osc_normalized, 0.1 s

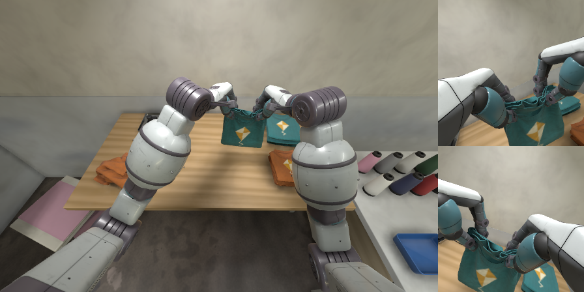R 696 -145 284, 31 30 -90, 95 -4 32, 0, tips 21 47 154, 32 66 155, 6 67 155. L 706 -48 287, 24 -37 -90, -93 16 -32, 1, tips 20 -45 154, 32 -65 155, 6 -67 156. Base. Head 0 48. Camera 189 1 672, 67 0 -74, 0 -100 0

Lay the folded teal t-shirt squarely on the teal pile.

[0.000, 0.000, 0.000, 0.000, 0.000, 0.000, 1.00, 0.000, 0.000, 0.000, 0.000, 0.000, 0.000, 0.000, 0.000, 0.000, 0.000, 0.000, 0.000, 0.000, 0.000, 0.000, 1.00, 0.000, 0.000, 0.000, 0.000, 0.000, 0.000, 0.000, 0.000, 0.000, 0.033, -0.093, 0.000, 0.000, 0.000]
